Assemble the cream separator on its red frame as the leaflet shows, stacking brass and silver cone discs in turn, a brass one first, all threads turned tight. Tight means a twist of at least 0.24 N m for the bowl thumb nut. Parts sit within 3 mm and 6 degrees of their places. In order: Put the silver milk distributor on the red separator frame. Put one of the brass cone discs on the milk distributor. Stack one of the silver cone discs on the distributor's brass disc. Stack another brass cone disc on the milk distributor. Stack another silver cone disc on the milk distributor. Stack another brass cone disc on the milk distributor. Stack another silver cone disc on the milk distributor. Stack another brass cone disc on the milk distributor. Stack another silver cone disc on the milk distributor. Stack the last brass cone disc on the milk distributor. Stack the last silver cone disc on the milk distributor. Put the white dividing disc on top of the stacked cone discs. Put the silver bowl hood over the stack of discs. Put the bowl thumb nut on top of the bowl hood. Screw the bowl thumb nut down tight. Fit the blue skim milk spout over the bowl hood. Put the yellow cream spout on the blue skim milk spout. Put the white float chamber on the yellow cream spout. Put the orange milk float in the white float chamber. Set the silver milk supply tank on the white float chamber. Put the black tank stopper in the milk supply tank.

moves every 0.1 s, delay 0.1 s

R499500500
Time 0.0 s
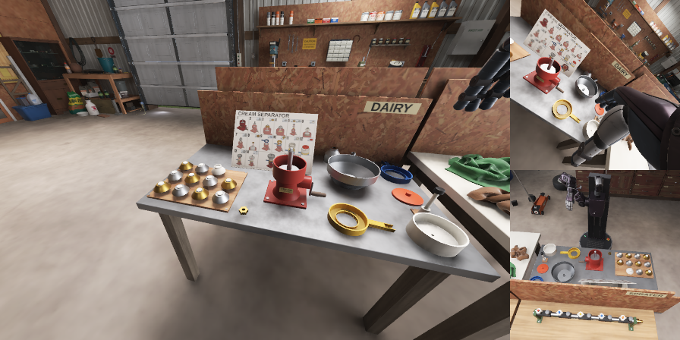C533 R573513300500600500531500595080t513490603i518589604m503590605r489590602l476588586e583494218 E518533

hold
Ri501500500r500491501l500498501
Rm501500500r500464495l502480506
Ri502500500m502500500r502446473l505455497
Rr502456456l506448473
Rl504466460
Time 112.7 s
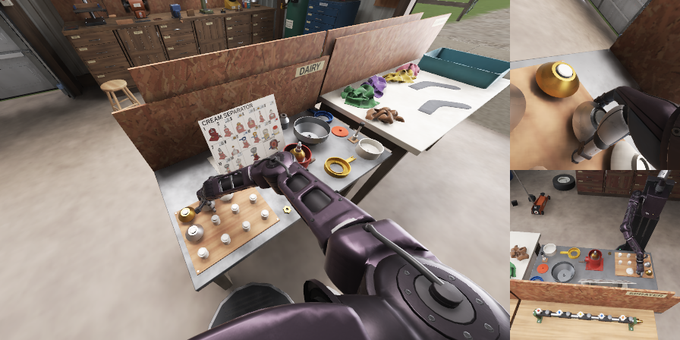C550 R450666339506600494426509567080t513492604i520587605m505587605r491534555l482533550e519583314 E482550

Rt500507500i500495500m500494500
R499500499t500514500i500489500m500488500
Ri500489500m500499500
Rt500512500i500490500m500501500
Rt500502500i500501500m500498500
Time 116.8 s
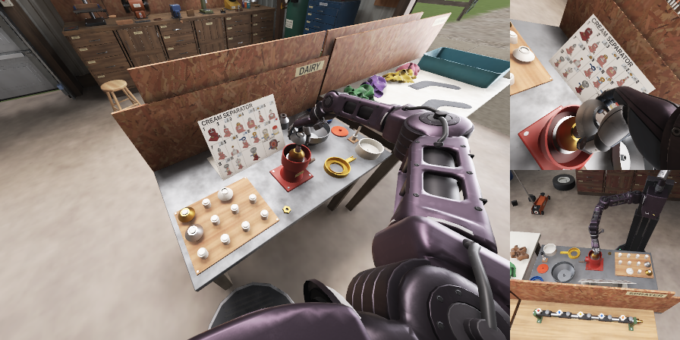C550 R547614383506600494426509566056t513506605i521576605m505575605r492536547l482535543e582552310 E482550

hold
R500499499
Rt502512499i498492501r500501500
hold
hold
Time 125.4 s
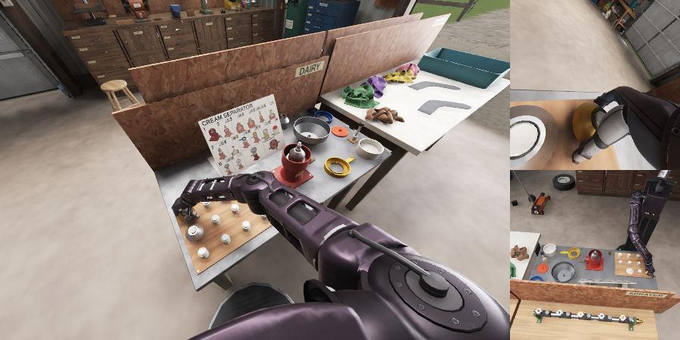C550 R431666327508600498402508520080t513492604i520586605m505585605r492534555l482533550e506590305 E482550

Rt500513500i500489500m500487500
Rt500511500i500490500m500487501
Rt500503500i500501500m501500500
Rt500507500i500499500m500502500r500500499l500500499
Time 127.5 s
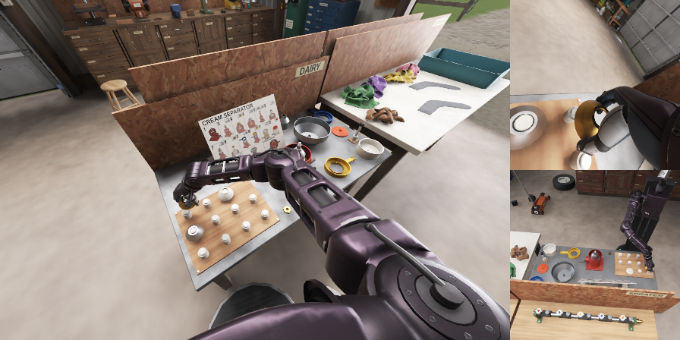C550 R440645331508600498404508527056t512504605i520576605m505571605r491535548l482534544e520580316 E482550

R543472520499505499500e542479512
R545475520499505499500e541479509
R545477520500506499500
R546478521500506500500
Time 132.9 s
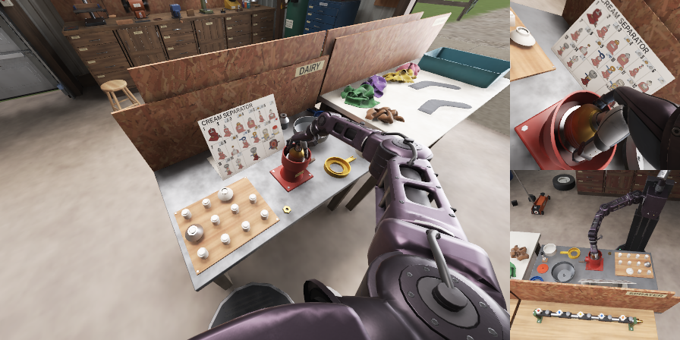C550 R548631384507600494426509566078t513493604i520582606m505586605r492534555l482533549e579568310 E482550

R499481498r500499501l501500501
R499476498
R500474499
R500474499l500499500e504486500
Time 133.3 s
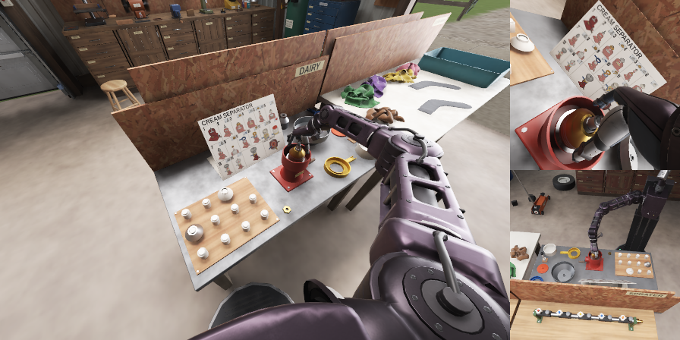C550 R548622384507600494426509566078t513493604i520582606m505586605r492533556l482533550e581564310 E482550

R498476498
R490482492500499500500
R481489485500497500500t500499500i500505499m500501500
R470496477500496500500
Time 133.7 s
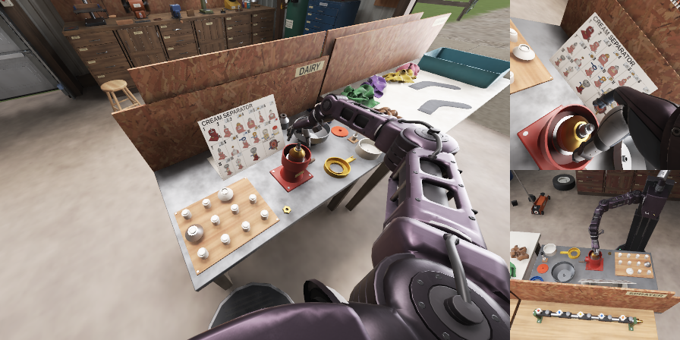C550 R545615382507600494425509565078t513493604i520582606m505586605r492533556l482532550e583560309 E482550

R460500471500495500500
R455503468500494500500
R455505467499494501500e499498501
R455507466499494501500
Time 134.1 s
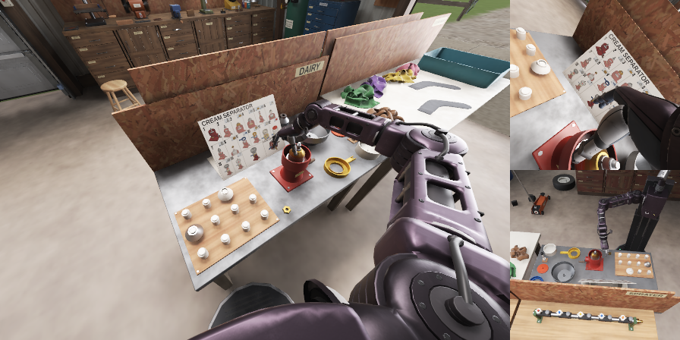C550 R528616370508600495420509559080t513492604i520587605m505587605r492533556l482532550e585560308 E482550

R455507466500494500500
R454508466500494500500
R455509467499494500500
R455510467499494500500
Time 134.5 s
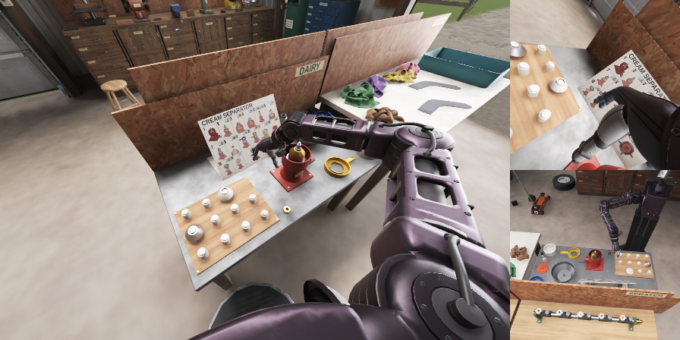C550 R509619356508600496415509552080t513492604i520587605m505587605r492533556l482532550e581560310 E482550

R456511467500494501500e479507511
R455511467500494501500e475507512
R456511468500494500500e472509512
R456513467500494500500e469512511
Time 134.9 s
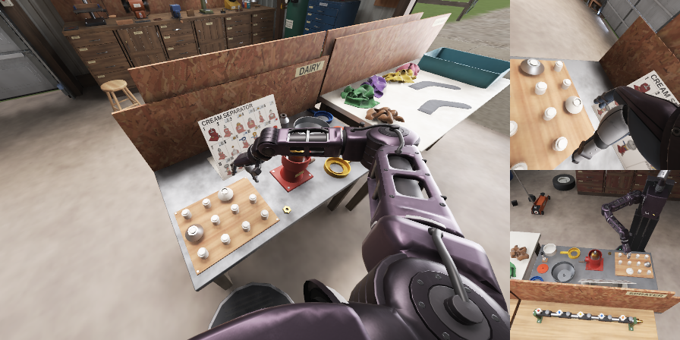C550 R490624342508600496411509545080t513492604i520587605m505587605r492533556l482532550e572563315 E482550

R456514467500494500500e468515509
R456515468500494501500e464515508
R457516468500494501500
R458518469500494500500
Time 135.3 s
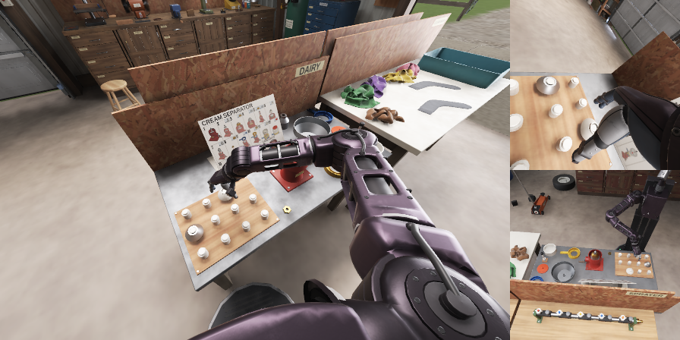C550 R472630328508600496407509536080t513492604i520587605m505587605r492533556l482532550e558569319 E482550

R458520469500494500500
R458522469500494500500
R461525471501494500500
R464530473501495501500
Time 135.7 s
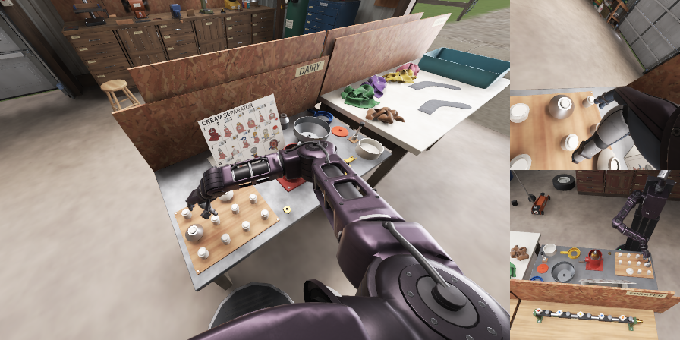C550 R454639315509600497404509528080t513492604i520587605m505587605r492533556l482532550e540577319 E482550

R469532477500495501500
R480529485500496500500e477515490
R491523492501497500500
R497513497
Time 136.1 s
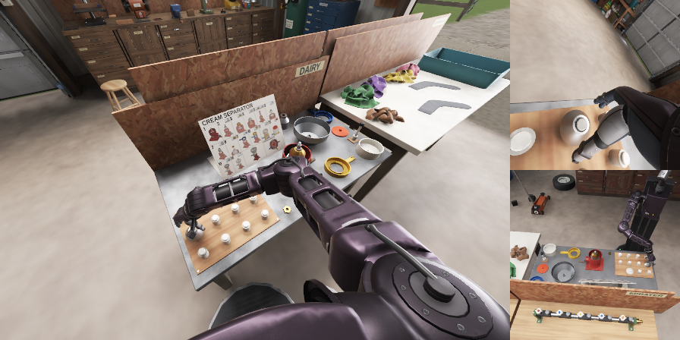C550 R444652308509600498403509521080t513492604i520587605m505587605r492533556l482532550e527586315 E482550

R499505499500499501500
R500500499
hold
R500501500
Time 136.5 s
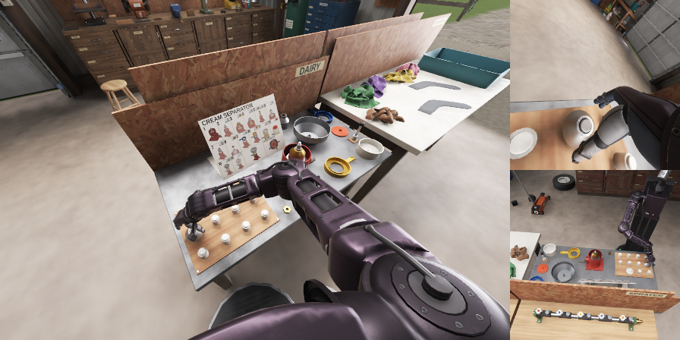C550 R443654307508600498402508520080t513492604i520587605m505587605r492533556l482532550e525588314 E482550

R500509500
R500517500
R500521500
R500521500
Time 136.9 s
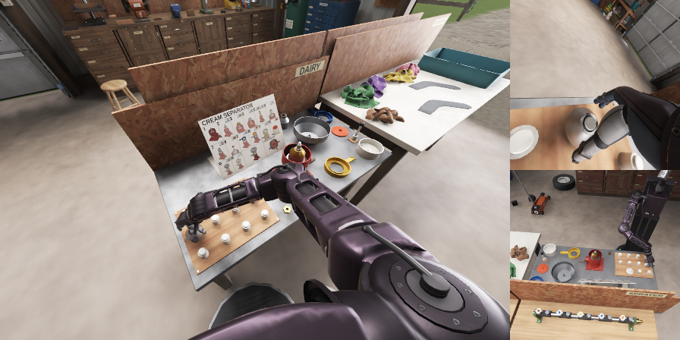C550 R443659308508600498402509520080t513492604i520587605m505587605r492533556l482532550e525590312 E482550

R500518499
R500513499
R500507499
hold
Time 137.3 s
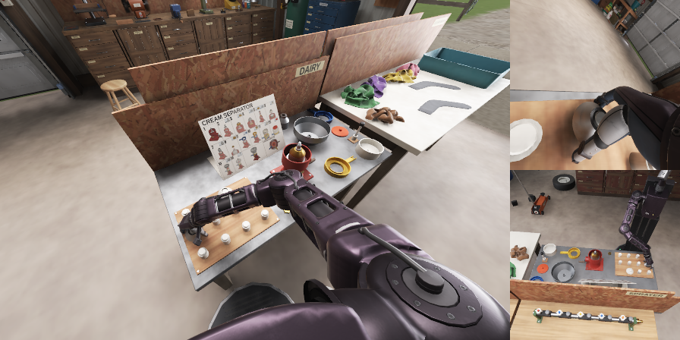C550 R443666308508600498402509520080t513492604i520587605m505587605r492533556l482532550e524594310 E482550

hold
Rt500507500i500494500m500493500
Rt500513500i500488500m500487500
Rt500512500i500488500m500487500
Rt500511500i500489500m500487501
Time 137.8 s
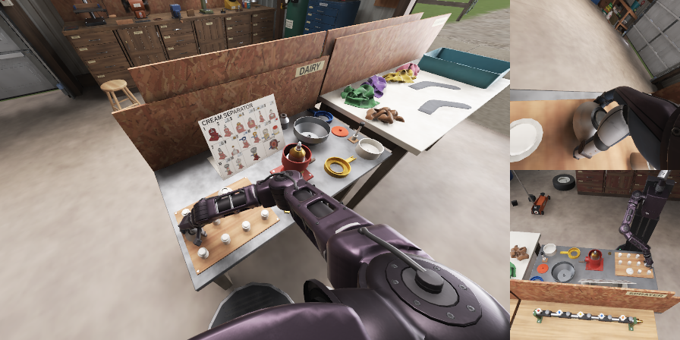C550 R443666308508600498402508520064t513501605i520578605m505578605r492533556l482532550e524594310 E482550

Rt500502500i500500501m500501500
Rt501507501i500499501m500501500r500501498l500501499
Rt501512501i499496501m500501500r500500497l501500498
Ri499493500m500497500
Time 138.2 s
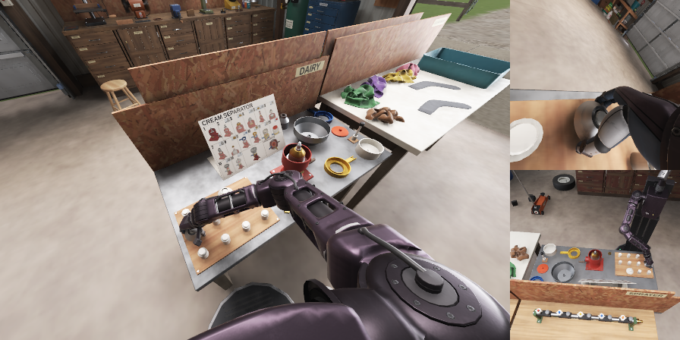C550 R443666308508600498402508520061t512502604i520578606m505574605r492534555l482533550e524594310 E482550

Rt501512500i499491500m500496500r500500498l501500498
Rr500500498l501500498
Rr500500498
Rr500500498l500500498
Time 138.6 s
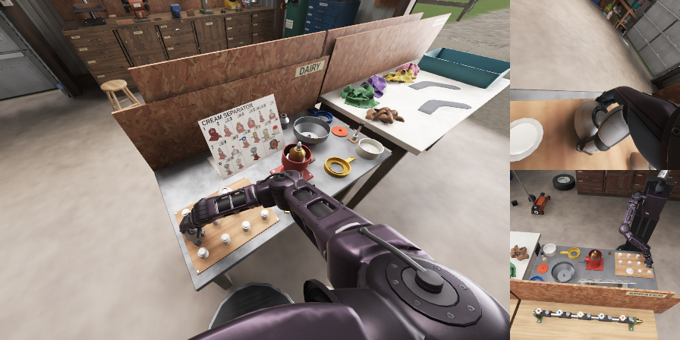C550 R443666308508600498402508520057t513504605i520576605m505571605r492533552l483533547e524594310 E482550

Rr500500498l500500498
hold
Rr500500498l500501498
R500500500
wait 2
Rr500501499l500501499
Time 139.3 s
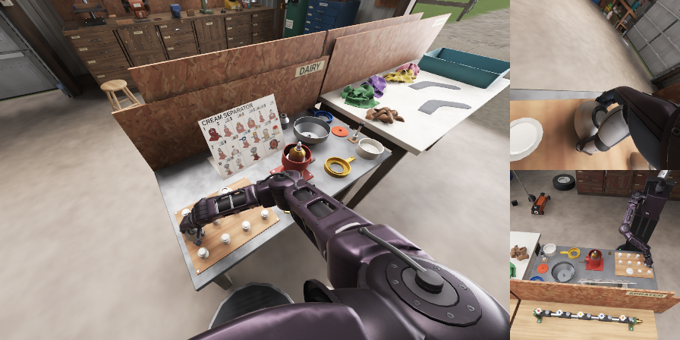C550 R443666308508600498402508520057t513504605i520576605m505571605r492533548l482534543e524594310 E482550

hold
hold
R500492500
R500484500r499501500
R500479499
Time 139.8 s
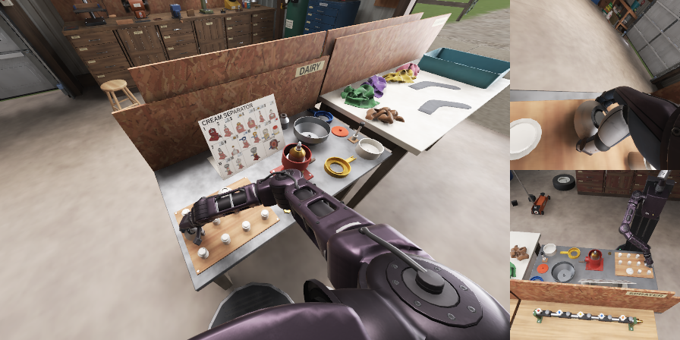C550 R444664308508600498402508520057t513504605i520576605m505571605r492534548l482535543e524594310 E482550

R501477500500501499500e503486508
R507470505500503499500e509481512
R514464510500504500500r500501499
R524462516500505500500
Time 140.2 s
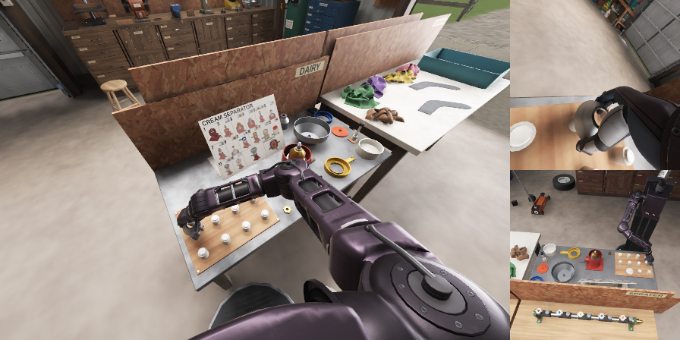C550 R447651310508600498403509524057t513504605i520576605m505571605r491535547l482535543e530586315 E482550

R531465521500505500500
R535468525500506500500
R538471527500506499500
R539475527500505499500e539475504
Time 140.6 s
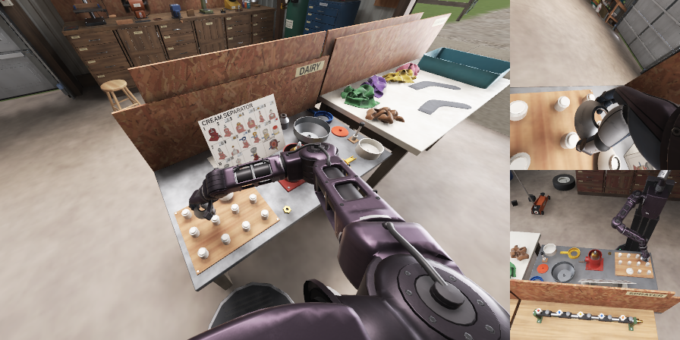C550 R459638319508600498405508531057t513504605i520576605m505571605r491536547l482535542e541579319 E482550

R540477528500505499500
R540479529500506500500
R541480529500506500500
R541482529500506499500
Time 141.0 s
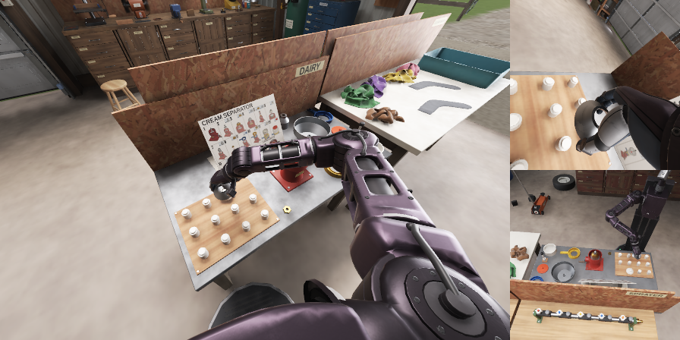C550 R477628332508600497408508539057t513504605i520576605m505571605r491536547l482535542e558569319 E482550

R542482530500506499500
R542484530500505500500e531484489
R542485530500505500500e527484489
R542486529500506499500
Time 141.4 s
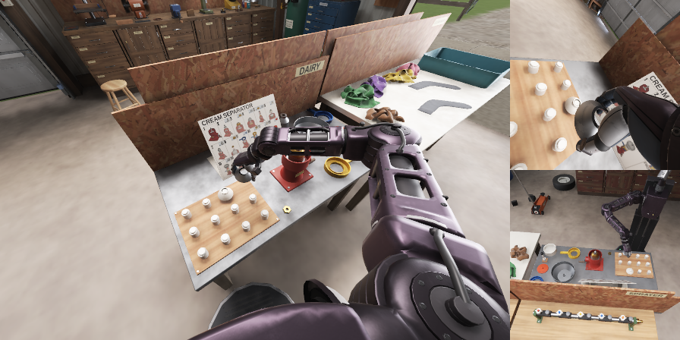C550 R495621345507600496412508546057t513504605i520576605m505571605r491536547l482535542e572562315 E482550

R543486530500506499500
R543487530500506500500
R543489530500506500500
R543490530500506499500
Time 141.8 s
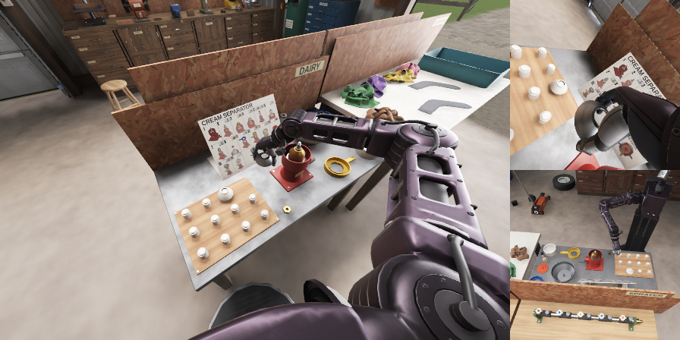C550 R514616358507600495416508554057t513504605i520576605m505571605r491536547l482535542e582559310 E482550

R543491531500506499500
R543492531500505499500
R543495530501505500500
R543498530501506500500e498500502
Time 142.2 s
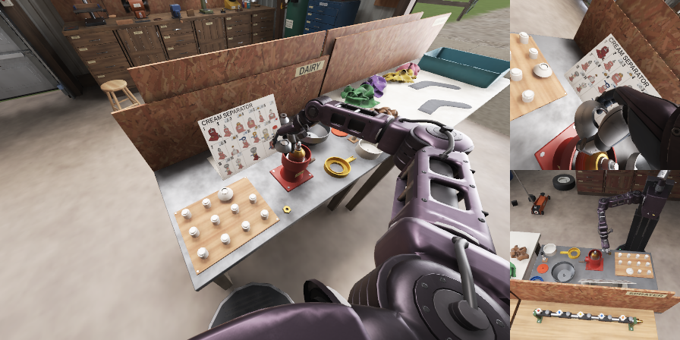C550 R533612372507600494421509560057t513504605i520576605m505571605r491536547l482535542e585558308 E482550

R539501527500506499500e494499504
R529505521500504499500
R518509513501503499500
R508507506
